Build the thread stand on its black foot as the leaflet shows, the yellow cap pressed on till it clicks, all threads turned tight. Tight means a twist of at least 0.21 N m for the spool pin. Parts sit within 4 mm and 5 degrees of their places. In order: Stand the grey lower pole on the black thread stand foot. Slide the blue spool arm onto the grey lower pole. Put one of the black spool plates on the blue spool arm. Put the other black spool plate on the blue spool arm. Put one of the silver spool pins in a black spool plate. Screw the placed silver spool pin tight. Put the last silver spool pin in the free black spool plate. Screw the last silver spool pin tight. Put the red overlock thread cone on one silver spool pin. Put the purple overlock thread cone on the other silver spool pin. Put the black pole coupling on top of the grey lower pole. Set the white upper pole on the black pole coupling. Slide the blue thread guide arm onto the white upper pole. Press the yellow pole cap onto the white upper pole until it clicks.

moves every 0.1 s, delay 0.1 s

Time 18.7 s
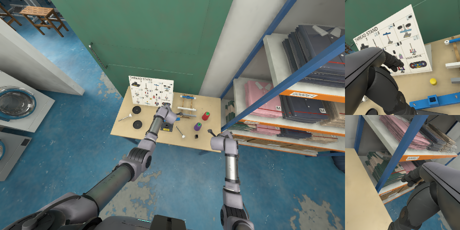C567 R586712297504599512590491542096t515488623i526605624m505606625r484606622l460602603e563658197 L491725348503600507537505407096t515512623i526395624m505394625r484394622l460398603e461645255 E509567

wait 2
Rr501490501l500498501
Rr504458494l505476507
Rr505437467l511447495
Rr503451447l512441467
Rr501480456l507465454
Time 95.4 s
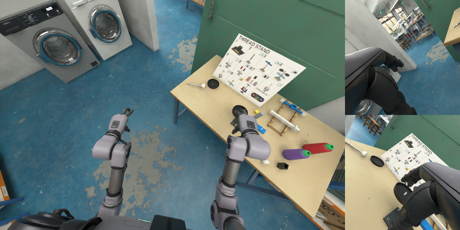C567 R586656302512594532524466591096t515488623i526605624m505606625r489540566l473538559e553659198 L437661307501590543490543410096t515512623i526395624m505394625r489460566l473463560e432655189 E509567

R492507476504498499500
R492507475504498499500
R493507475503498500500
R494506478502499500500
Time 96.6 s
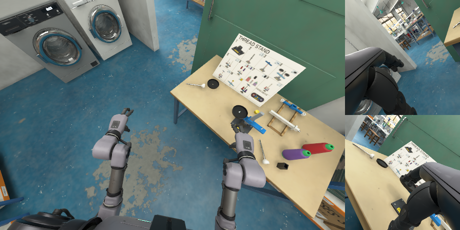C567 R580660284513590541519457589096t515488623i526605624m505606625r489540566l473538559e548655171 L437661307501590543490543410096t515512623i526395624m505394625r489460566l473463560e432655189 E509567

hold
hold
hold
hold
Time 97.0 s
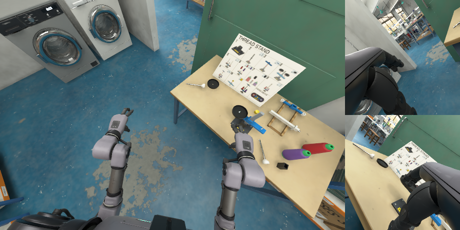C567 R580661284513590541519457589096t515488623i526605624m505606625r489540566l473538559e547655171 L437661307501590543490543410096t515512623i526395624m505394625r489460566l473463560e432655189 E509567

B500500498
B500500493
B500500485
B500500477
B500499468
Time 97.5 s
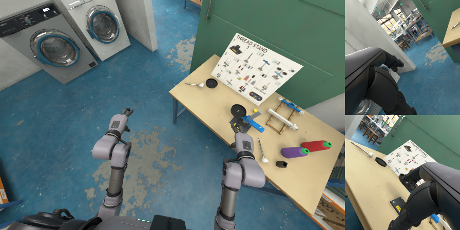C567 R580661284513590541519457589096t515488623i526605624m505606625r489540566l473538559e547655171 L437661307501590543490543410096t515512623i526395624m505394625r489460566l473463560e432655189 E509567

B500499461
B500500455
B500500449
B501500441
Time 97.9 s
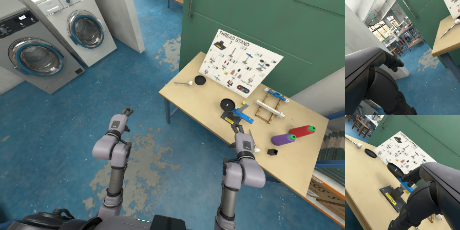C567 R580661284513590541519457589096t515488623i526605624m505606625r489540566l473538559e547655171 L437661307501590543490543410096t515512623i526395624m505394625r489460566l473463560e432655189 E509567

B501500436
B500499432
B500499428
B500499424
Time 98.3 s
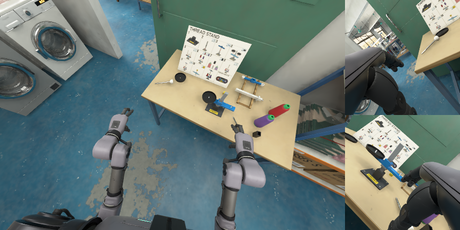C566 R580661284512590541519457588096t515488623i526605624m505606625r489540566l473538559e547655171 L437661307500590543490543410096t515512623i526395624m505394625r489460566l473463560e432655189 E509567

B500500421
R500500500 B500500419
B501499420
B501499418
